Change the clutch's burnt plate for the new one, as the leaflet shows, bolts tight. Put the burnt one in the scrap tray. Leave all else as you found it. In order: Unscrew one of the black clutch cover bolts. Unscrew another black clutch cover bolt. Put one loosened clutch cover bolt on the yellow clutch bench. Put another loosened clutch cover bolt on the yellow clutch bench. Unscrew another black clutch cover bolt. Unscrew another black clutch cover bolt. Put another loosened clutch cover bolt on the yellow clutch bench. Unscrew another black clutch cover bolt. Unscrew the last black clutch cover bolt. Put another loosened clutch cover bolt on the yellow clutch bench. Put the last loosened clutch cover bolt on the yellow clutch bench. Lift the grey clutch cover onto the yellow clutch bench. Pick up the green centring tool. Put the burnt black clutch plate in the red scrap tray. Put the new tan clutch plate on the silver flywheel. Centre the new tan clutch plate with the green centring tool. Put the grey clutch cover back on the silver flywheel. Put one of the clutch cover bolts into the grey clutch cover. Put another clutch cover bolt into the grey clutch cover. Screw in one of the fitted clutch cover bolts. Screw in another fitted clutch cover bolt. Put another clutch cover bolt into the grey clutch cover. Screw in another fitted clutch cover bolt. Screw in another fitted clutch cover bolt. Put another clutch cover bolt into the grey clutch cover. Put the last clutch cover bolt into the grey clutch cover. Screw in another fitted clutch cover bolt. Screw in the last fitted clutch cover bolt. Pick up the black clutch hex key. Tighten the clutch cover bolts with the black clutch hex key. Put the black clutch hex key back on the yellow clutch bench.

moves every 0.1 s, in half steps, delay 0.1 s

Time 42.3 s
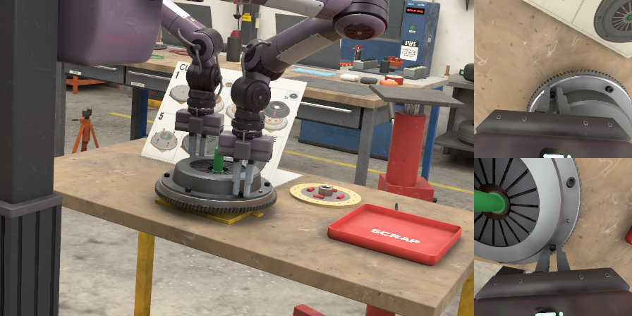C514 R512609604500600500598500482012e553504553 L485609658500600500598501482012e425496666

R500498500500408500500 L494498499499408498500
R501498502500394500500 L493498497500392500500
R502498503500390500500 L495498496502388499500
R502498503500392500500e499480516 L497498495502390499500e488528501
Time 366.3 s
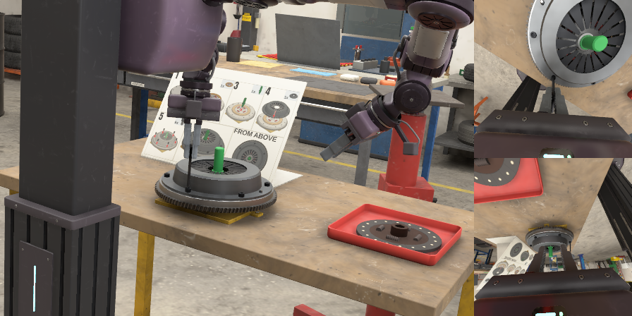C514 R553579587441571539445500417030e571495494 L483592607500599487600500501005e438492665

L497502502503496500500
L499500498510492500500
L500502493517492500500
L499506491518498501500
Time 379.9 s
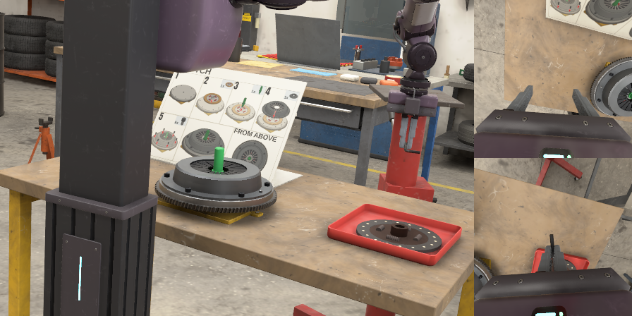C514 R609586649500600500597500477006e589487583 L433574676500600500591500458080e365485659

R498572496
R500594496
R501608497
R499604498
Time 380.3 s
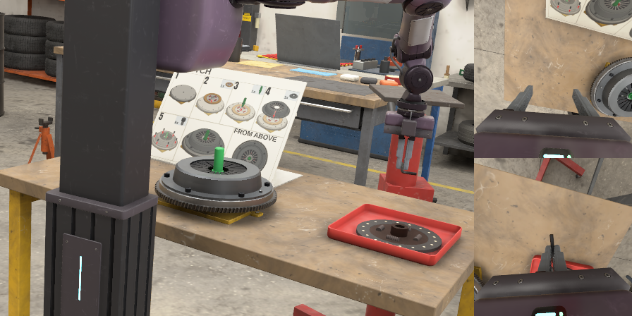C514 R609601649500600500597500477006e588494587 L433574676500600500591500458080e365485659

R499586498
R499562498
R498538496
R498520496
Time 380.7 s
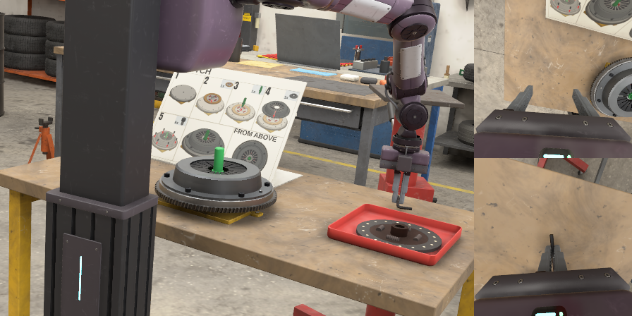C514 R609622649500600500597500477006e584507593 L434574676500600500591500458080e365485659

hold
R498500496
hold
R499498498
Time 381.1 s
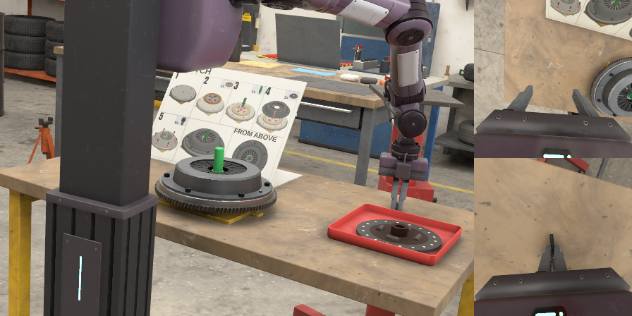C514 R609624648500600500597500477006e583508594 L433574676500600500591500458080e365485659

hold
R498498496500500500518
hold
hold
hold
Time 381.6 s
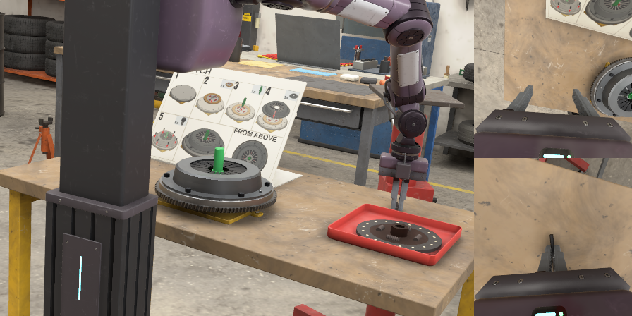C514 R609624648500600500597500477006e584508594 L433574676500600500591500458080e365485659

hold
hold
R499494498
R499480498
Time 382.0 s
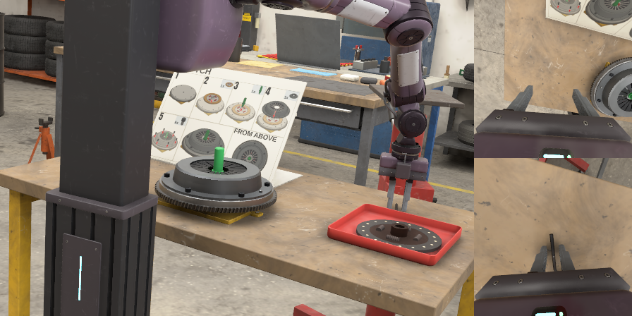C514 R609624648500600500597500477024e584508594 L433574676500600500591500458080e365485659

R499460498500500500540
R499432498500500500540
R498408496500500500540
R498394496500500500528
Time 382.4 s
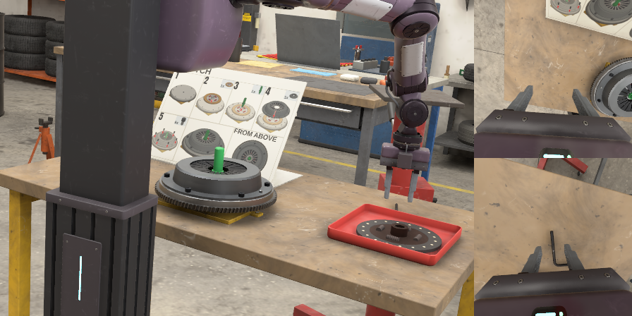C514 R609612649500600500597500477060e587499589 L433574676500600500591500458080e365485659

R498390496
R498394496
R499406498
R499430498
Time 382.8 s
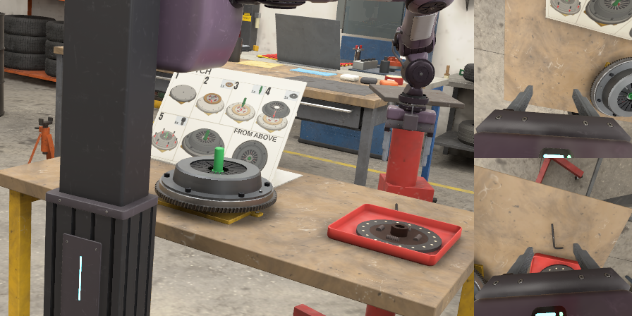C514 R609592648500600501597500477080e590490583 L433574676500600500591500458080e365485659

R499458498
R499480498
hold
hold
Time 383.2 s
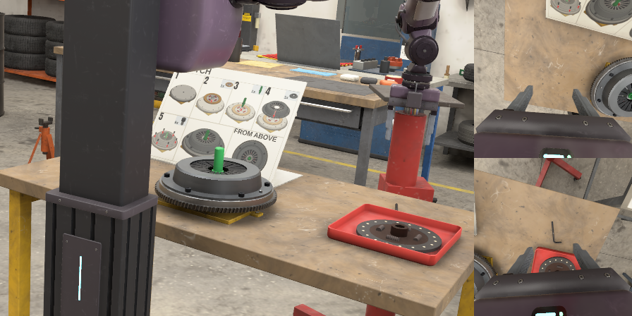C514 R609581648500600500597500477080e590486581 L433574676500600500591500458080e365485659

hold
hold
hold
R497498499
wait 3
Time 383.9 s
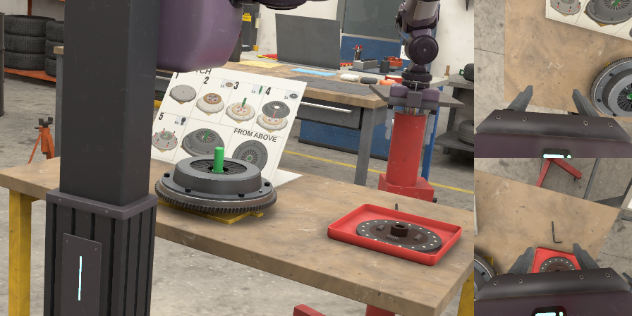C514 R609581649500600500597500477080e590486581 L433574676500600500591500458080e365485659

hold
hold
hold
hold
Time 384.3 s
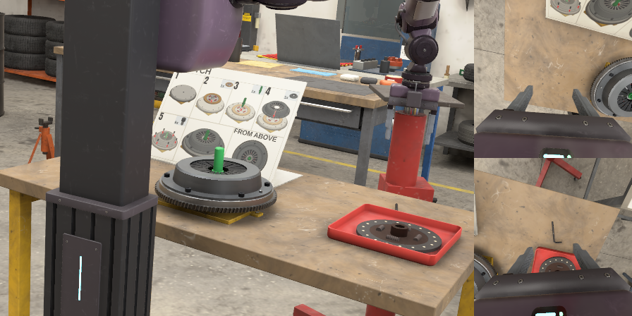C514 R609581649500600500597500477080e590486581 L433574676500600500591500458080e365485659

hold
hold
hold
hold
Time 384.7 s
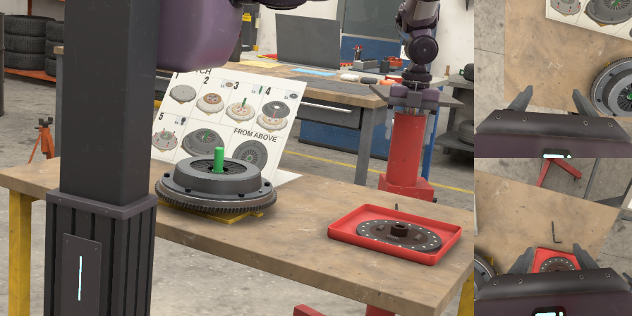C514 R609581649500600500597500477080e590486581 L433574676500600500591500458080e365485659

done
